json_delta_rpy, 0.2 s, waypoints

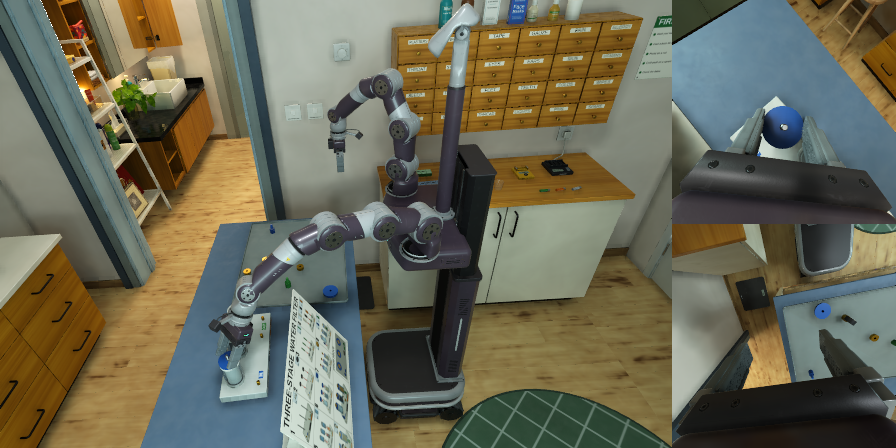R 300 -368 301, 0 0 -100, 0 100 0, 94. L 666 477 143, 39 35 -85, 66 -75 0, 53. Base. Camera 307 1186 1111, 2 -81 -59, -100 2 -6

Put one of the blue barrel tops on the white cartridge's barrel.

{"right": {"position": {"x": 0.1, "y": -0.5, "z": -0.2}, "rotation": {"roll": 0.0, "pitch": -0.2, "yaw": 0.0}}, "left": {"position": {"x": -0.2, "y": 0.1, "z": -0.4}, "rotation": {"roll": -0.1, "pitch": 0.1, "yaw": 0.0}, "grip": 0.69}, "base": {"forward": 0.1, "left": 0.0, "turn_left": 0.0}}
